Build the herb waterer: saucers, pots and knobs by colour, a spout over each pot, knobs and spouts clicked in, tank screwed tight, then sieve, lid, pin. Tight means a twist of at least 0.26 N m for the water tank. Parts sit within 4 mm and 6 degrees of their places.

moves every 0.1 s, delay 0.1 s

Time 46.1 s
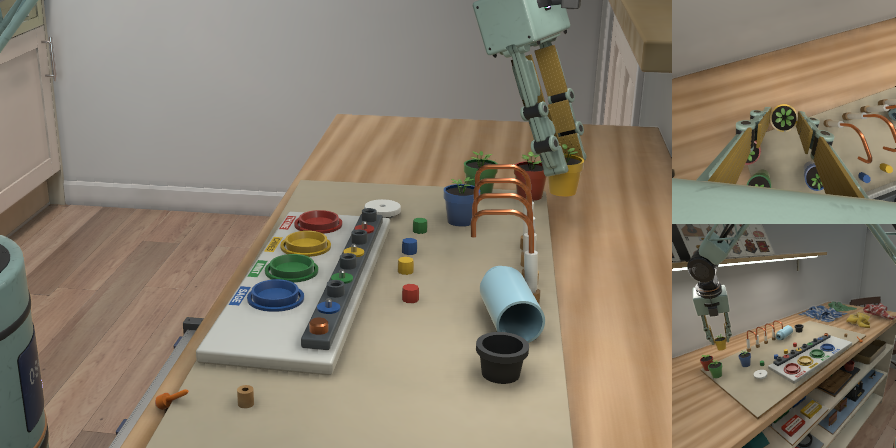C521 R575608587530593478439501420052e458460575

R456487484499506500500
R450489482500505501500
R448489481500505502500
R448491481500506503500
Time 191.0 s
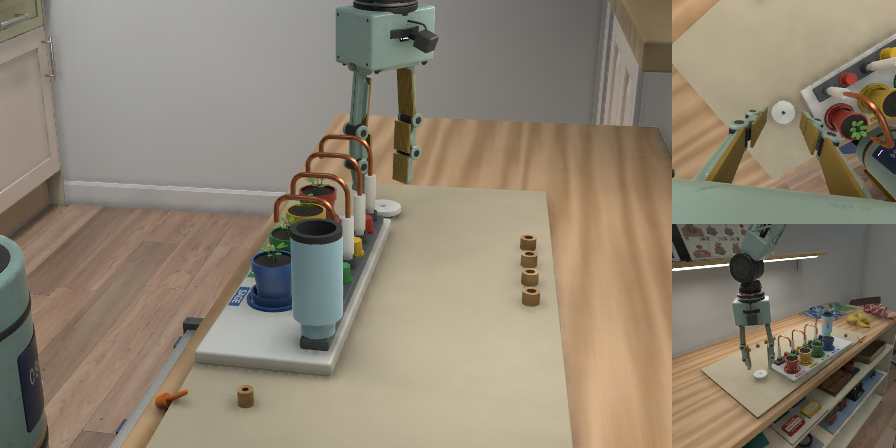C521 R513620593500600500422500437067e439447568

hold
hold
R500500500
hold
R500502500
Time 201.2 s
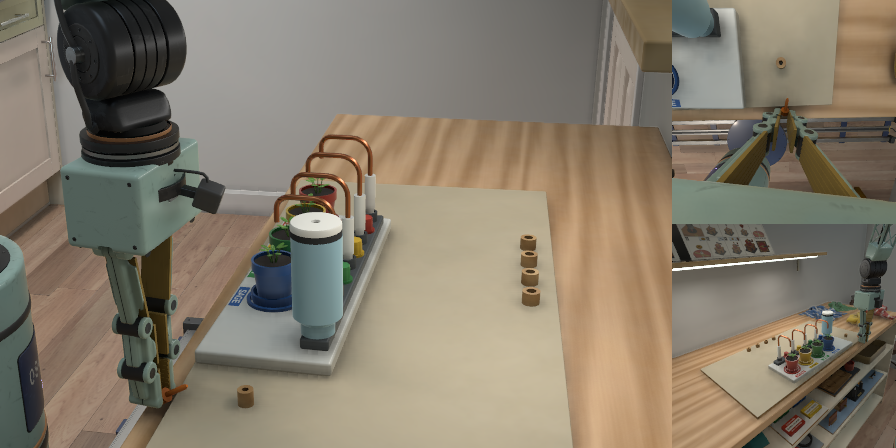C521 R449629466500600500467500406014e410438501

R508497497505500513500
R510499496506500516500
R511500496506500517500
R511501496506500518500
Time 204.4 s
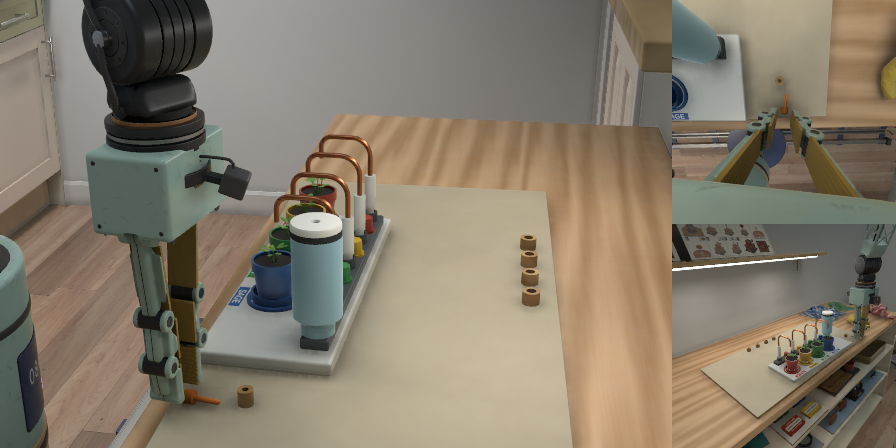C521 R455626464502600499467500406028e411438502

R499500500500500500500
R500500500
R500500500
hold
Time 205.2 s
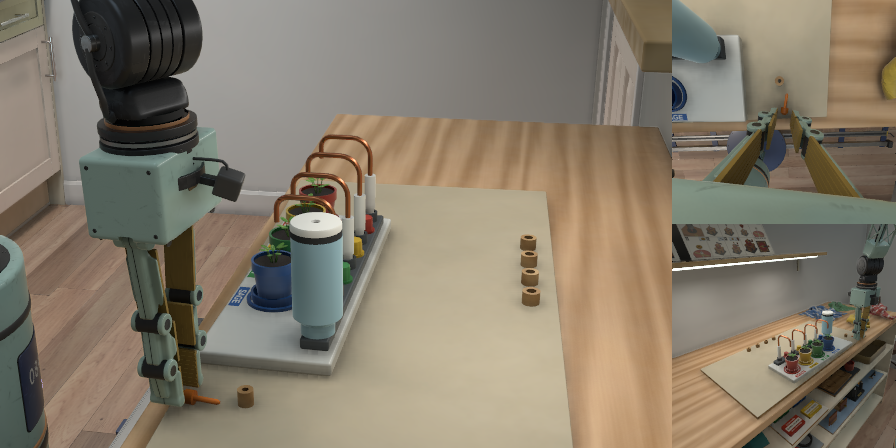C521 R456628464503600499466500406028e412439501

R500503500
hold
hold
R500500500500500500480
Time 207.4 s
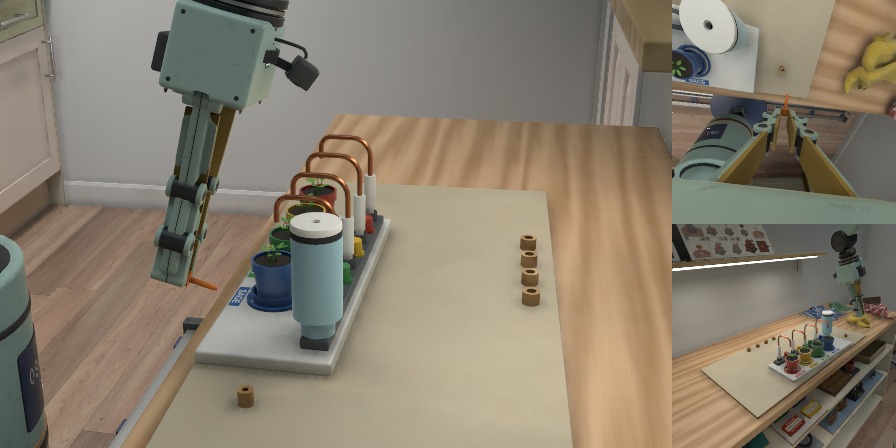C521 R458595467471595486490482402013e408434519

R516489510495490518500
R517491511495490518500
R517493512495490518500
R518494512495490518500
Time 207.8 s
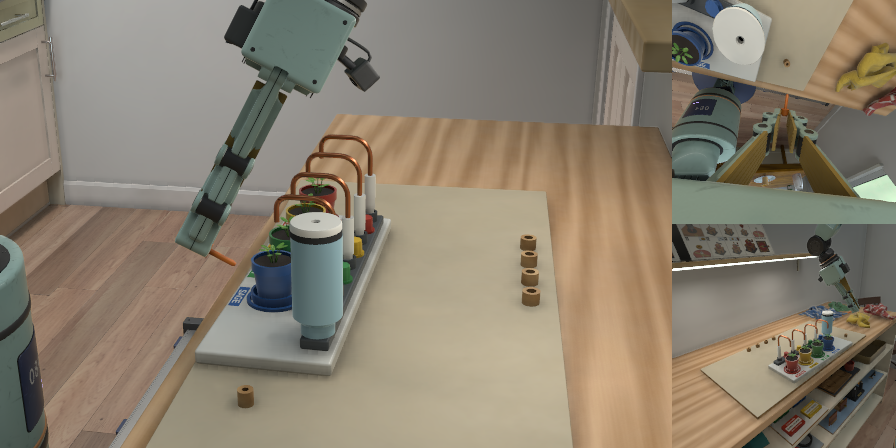C521 R465589471449582473512475404013e428441523

R517493512495490518500
R517493511495491518500
R518493511495491518500
R518494512495490519500
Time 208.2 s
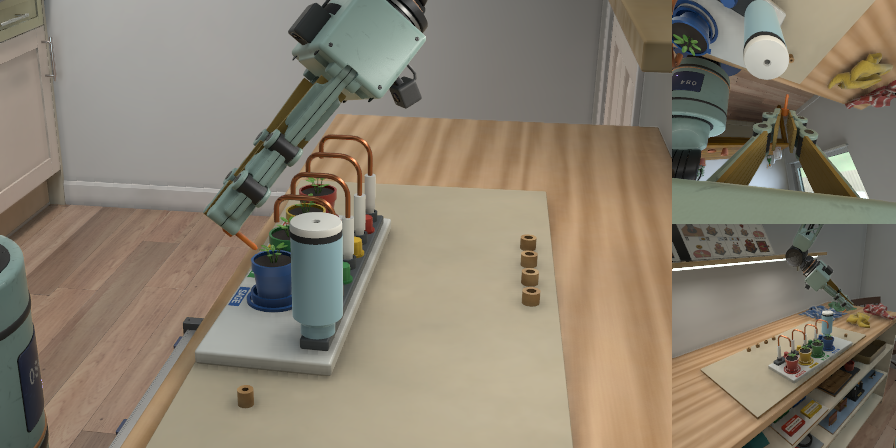C521 R472586476436566460531474408013e446449528

R517493512495490519500
R518493512495490518500
R518493512495490518500
R518493512495489518500
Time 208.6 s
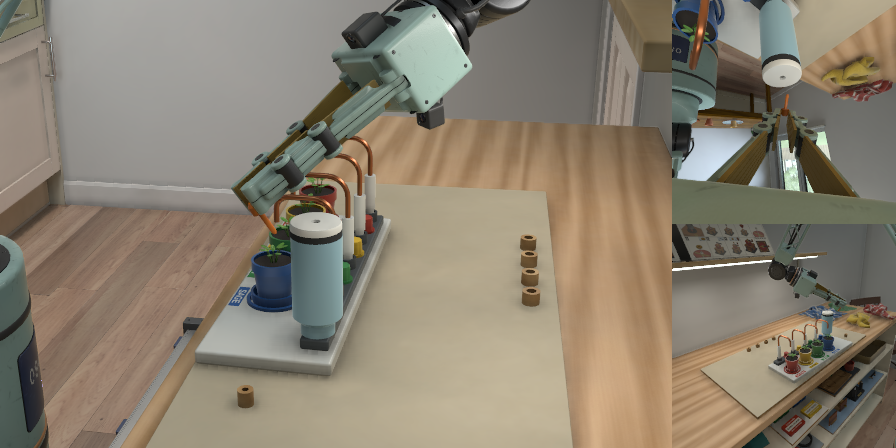C521 R480583481429546447550479416013e461458535

R518493511494489518500
R518493512494490518500
R518494512494490518500
R518494512495490518500
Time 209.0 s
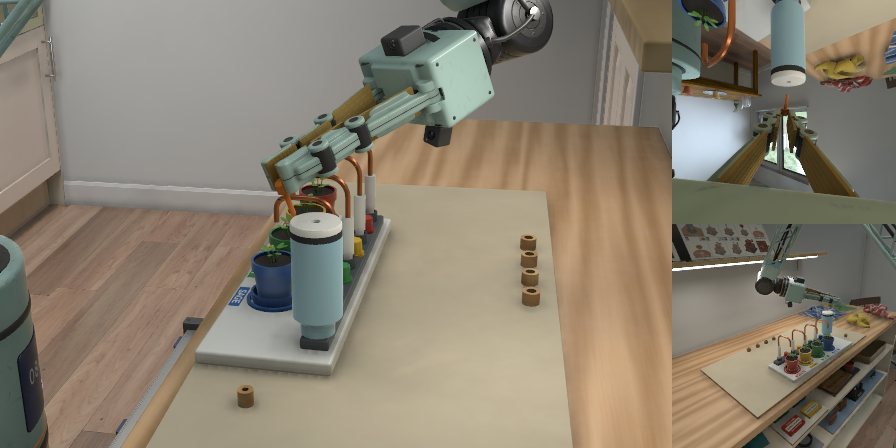C521 R487580486429525434565488425013e473468543

R516495511495490517500
R513500509496492513500
R509505506497495509500
R505510502498497505500
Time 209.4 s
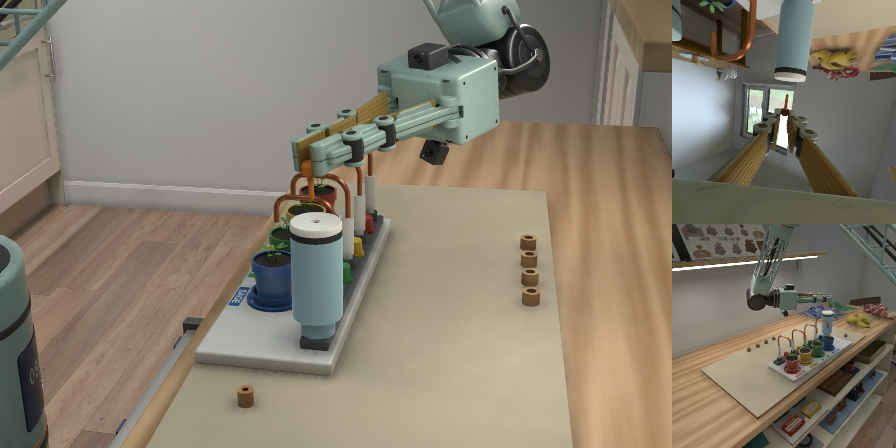C521 R493578490435506425575498434013e482477550

R502512500
R500509500
hold
R500501500
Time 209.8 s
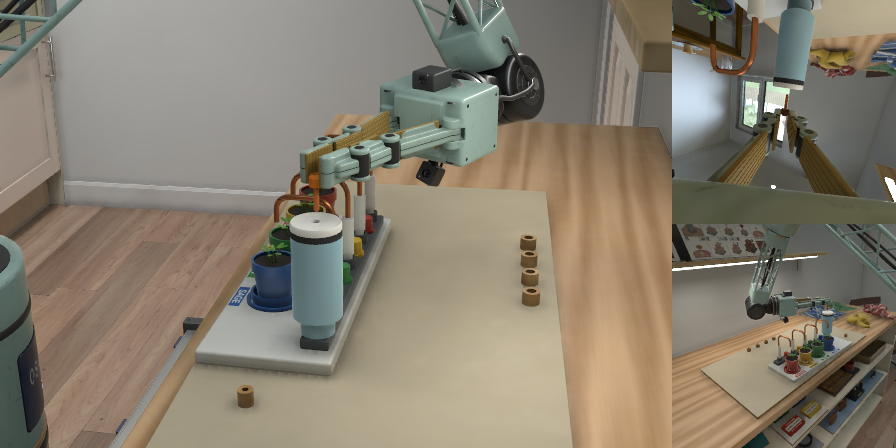C521 R494582491436503423577500436013e485480551

hold
hold
R500502500
R500504500
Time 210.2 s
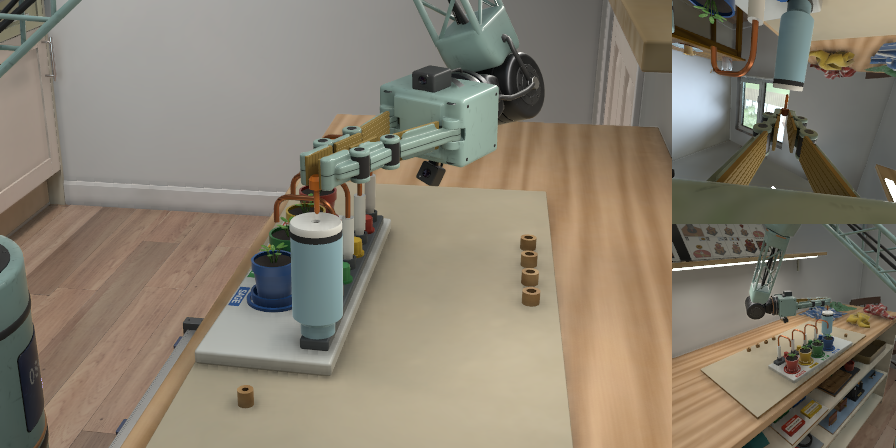C521 R494582490436504423577500436013e484480551

R500506500500500501500
R500506500
R500506500
R500506501
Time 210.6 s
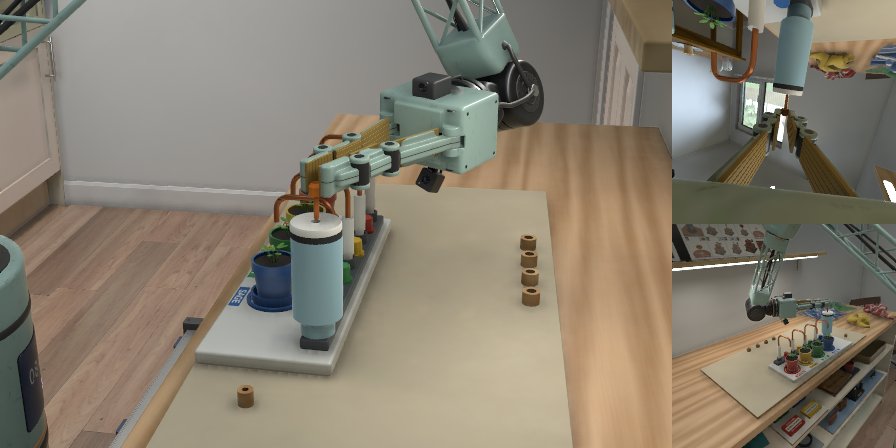C521 R494584490436503423577500436013e486481551

R500506501
R500506500
R500506500
R500506500
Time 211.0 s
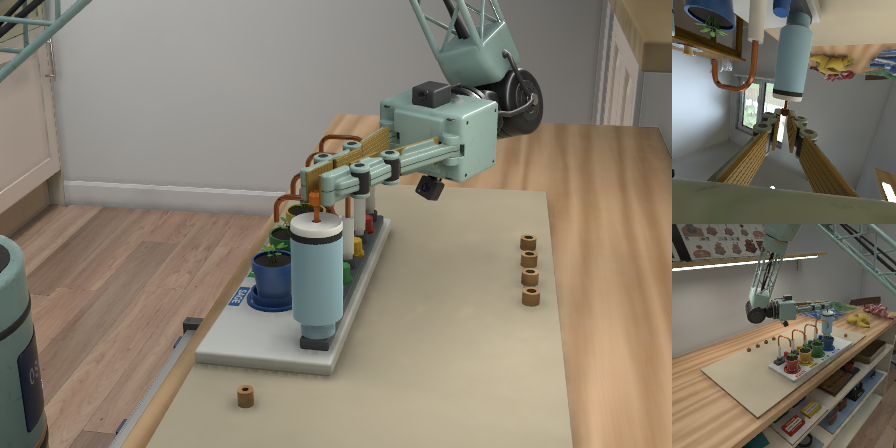C521 R494587491436503423577500436013e487483551

R500506500
R500506500
R500506500
R500506500
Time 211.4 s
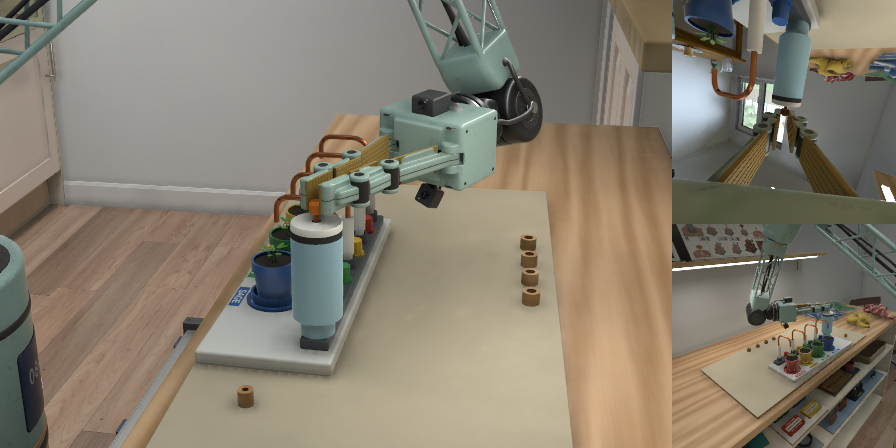C521 R494590491436503423577500436013e489485551

R500506500
R500504500
R500502500
hold
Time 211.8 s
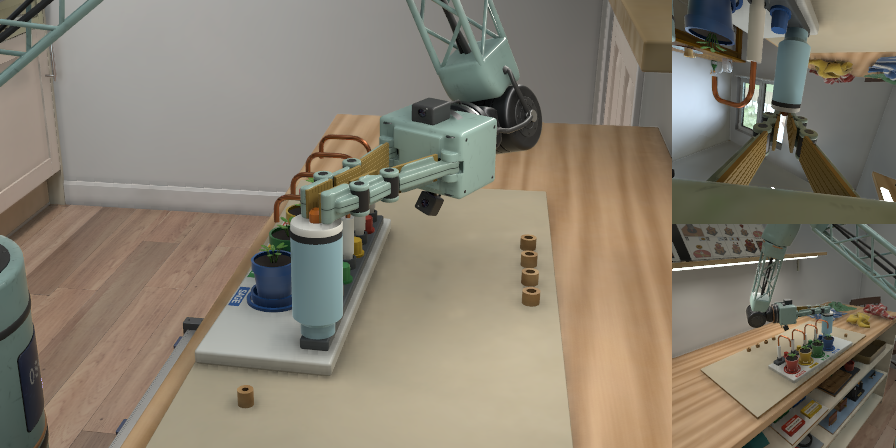C521 R494592491436503423577500436013e490486551

hold
R500500500500500500500
hold
hold
hold
R500500500500500500511
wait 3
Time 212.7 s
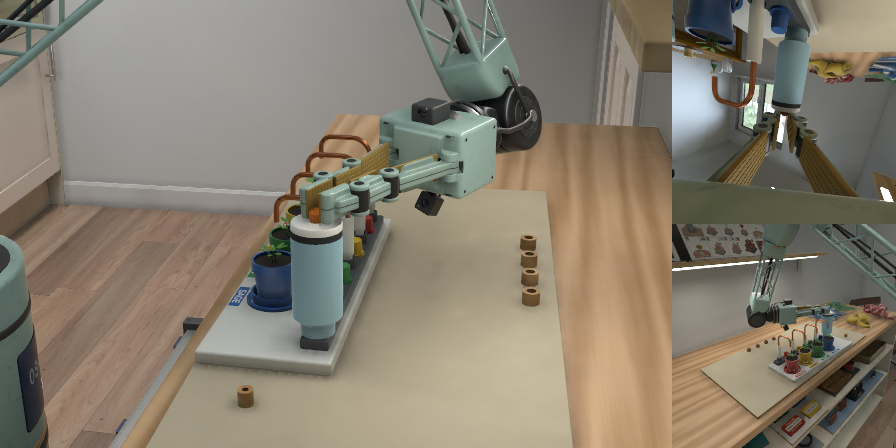C521 R494592491436503423577500436017e490486551

hold
hold
R501498501
R504493505
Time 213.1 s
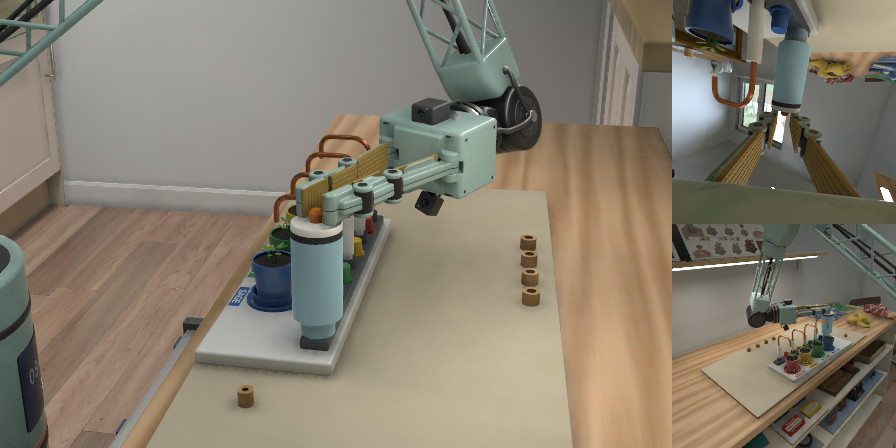C521 R494591491436503423577500436025e490486552

R508485510501500500540
R513475516501500500540
R516469519500500500540
R517470520499500500533
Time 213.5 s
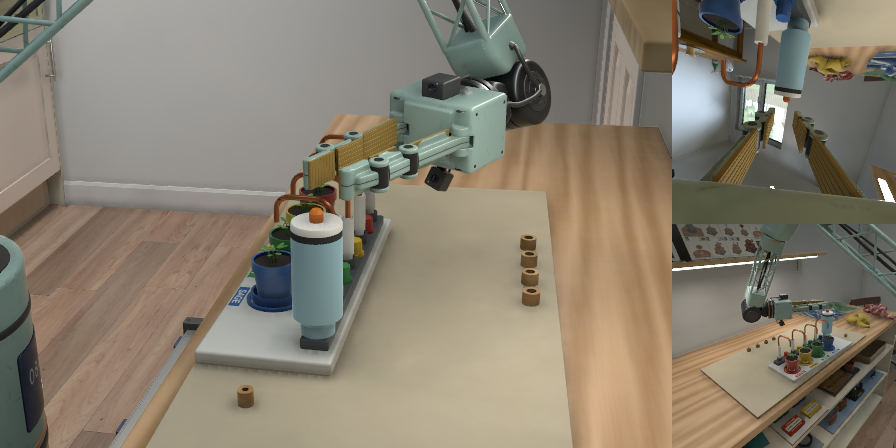C521 R499582497436504424577501436052e486481555

R514475517
R510483512
R506492506
R502497502
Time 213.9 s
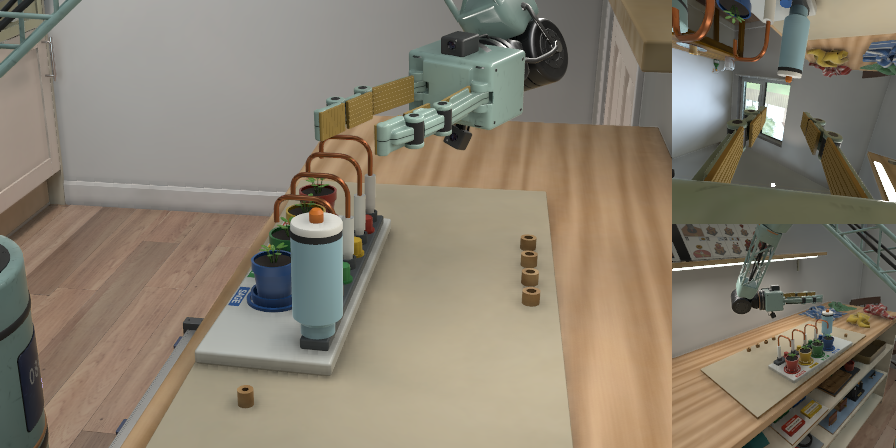C521 R503575502436505424577500436071e483479557

hold
hold
hold
hold
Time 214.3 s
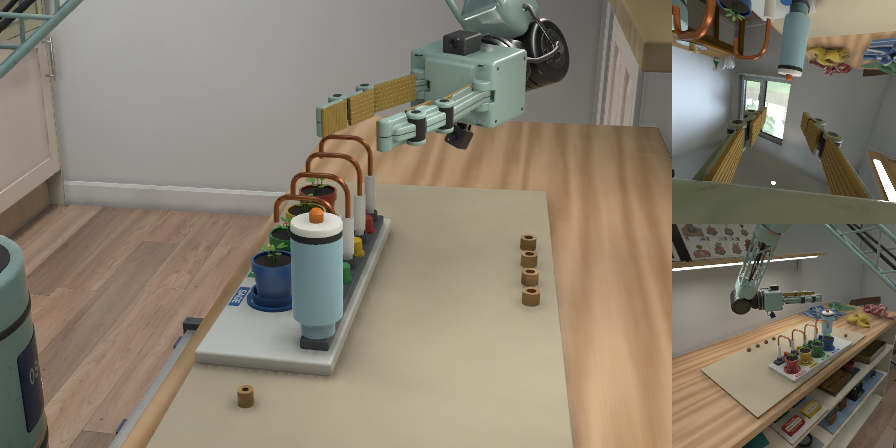C521 R503574502436503424577500436071e484480558

hold
hold
hold
hold
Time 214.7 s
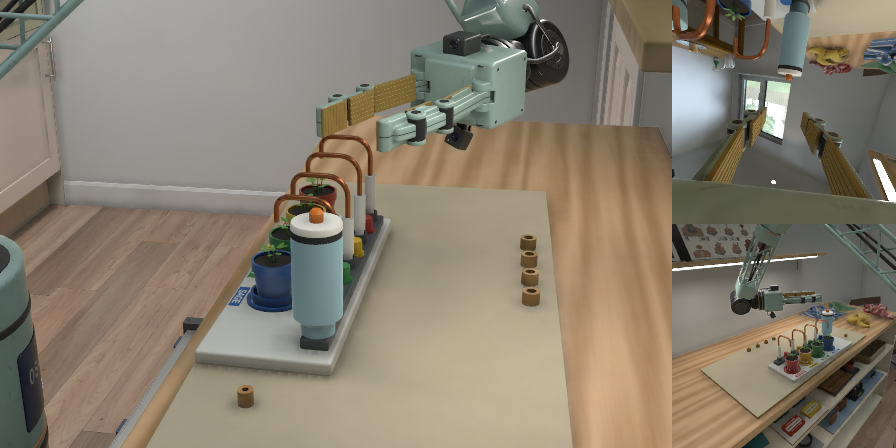C521 R503574502436503424577500436071e484480558

hold
hold
hold
hold
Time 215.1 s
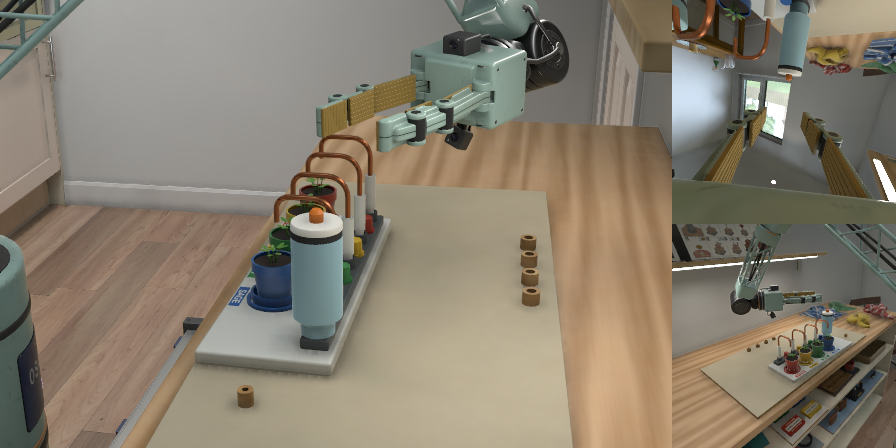C521 R503574502436503424577500436071e484480558

done
